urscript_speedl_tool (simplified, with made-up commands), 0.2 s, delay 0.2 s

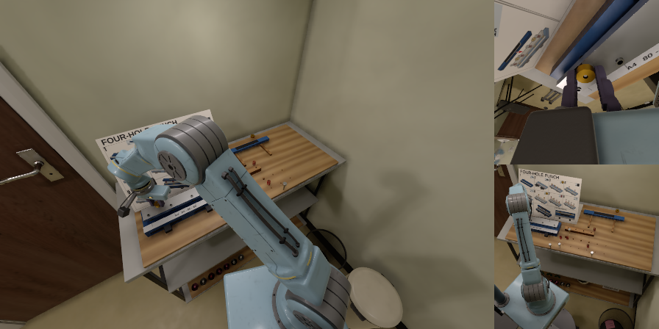R -345 560 359, 0 100 0, 100 0 -9, 25. Head -12 45. Camera 642, 0 71 71, 100 0 0

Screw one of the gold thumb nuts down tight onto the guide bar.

speedl(in_tool([0.022, 0.005, 0.000, 0.01, 0.00, 2.09]), a=5)
rq_move(255)
set_head([0.00, 0.00])
